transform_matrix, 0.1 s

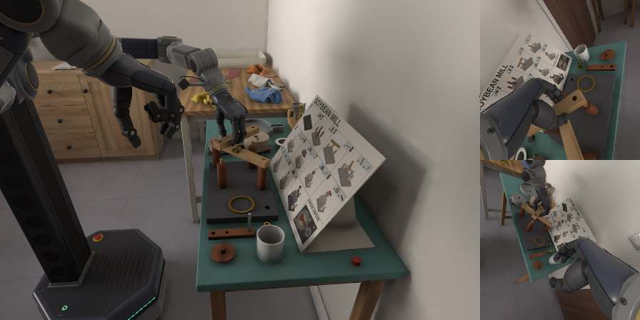R 441 -449 1099, 0 0 -100, 75 66 0, 40, tips 15 19 125, 24 74 126, 6 75 126, -10 40 66, -21 39 59. L 581 -114 917, 0 0 -100, -70 71 1, 23, tips 15 -28 124, 24 -66 125, 7 -66 125, -10 -43 56, -22 -42 51. Base. Camera 558 -886 1301, 6 86 -51, 100 -7 -1
right matrix: -0.660 0.751 0.001 0.441 0.751 0.660 -0.001 -0.449 -0.001 0.000 -1.000 1.099; gripper: 0.040; thumb: 0.015 0.019 0.125; index: 0.024 0.074 0.126; middle: 0.006 0.075 0.126; ring: -0.010 0.040 0.066; little: -0.021 0.039 0.059
left matrix: -0.710 -0.704 -0.003 0.581 -0.704 0.710 0.004 -0.114 -0.001 0.005 -1.000 0.917; gripper: 0.023; thumb: 0.015 -0.028 0.124; index: 0.024 -0.066 0.125; middle: 0.007 -0.066 0.125; ring: -0.010 -0.043 0.056; little: -0.022 -0.042 0.051
base: 0.000 0.000 0.000

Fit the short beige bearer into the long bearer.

right matrix: -0.661 0.751 0.001 0.441 0.751 0.661 -0.003 -0.448 -0.003 -0.001 -1.000 1.100; thumb: 0.015 0.019 0.124; middle: 0.006 0.074 0.125; ring: -0.010 0.040 0.065; little: -0.021 0.038 0.059
left matrix: -0.708 -0.707 0.002 0.582 -0.707 0.708 0.000 -0.116 -0.002 -0.001 -1.000 0.901; gripper: 0.008; thumb: 0.017 -0.044 0.119; index: 0.023 -0.058 0.123; middle: 0.006 -0.059 0.122; little: -0.021 -0.041 0.051
